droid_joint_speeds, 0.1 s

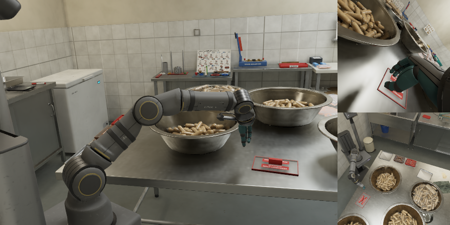R joints 21 47 -27 54 52 61 -62, 596 -264 976, 1 -1 -100, 99 15 1, 25, tips 12 20 104, 17 58 106, 4 58 105. Torso joints 494. Base. Camera -383 -656 1433, 76 58 -30, 59 -80 -6

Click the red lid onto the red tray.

[-0.02, -0.04, 0.00, 0.05, 0.00, -0.02, -0.01, 0.69, 0.000, 0.000, 0.000, 0.000, 0.000, 0.000, 0.000, 0.000, 0.000, 0.000, 0.125, -0.205, 0.17]
